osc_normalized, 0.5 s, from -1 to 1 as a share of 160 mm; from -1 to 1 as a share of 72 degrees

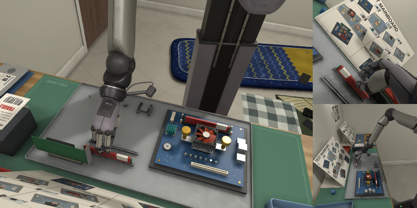R 511 -438 867, 19 -7 -98, 95 -25 20, 16, tips 13 25 104, 20 54 105, 5 54 105, -8 34 56. Base. Camera 832 -347 1361, -69 4 -73, 0 100 6

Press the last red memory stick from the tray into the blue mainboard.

[0.000, -0.012, -0.030, 0.004, 0.001, 0.001, 0.60, 0.000, 0.000, 0.000, 0.000, 0.000, 0.000, 0.000, 0.000, 0.000, 0.000, 0.000, 0.000, 0.000, 0.000, 0.000]
